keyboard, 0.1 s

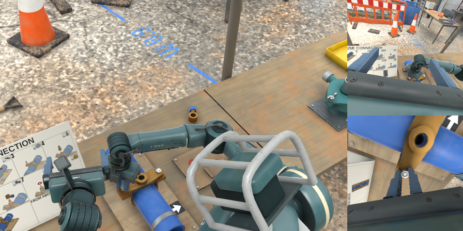R -146 1177 830, -1 100 1, 92 1 -38, 16. L -211 792 633, -21 29 93, 98 1 22, 110. Base. Camera 1327, 1 71 70, 100 -2 0

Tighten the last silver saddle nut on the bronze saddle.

R> x6
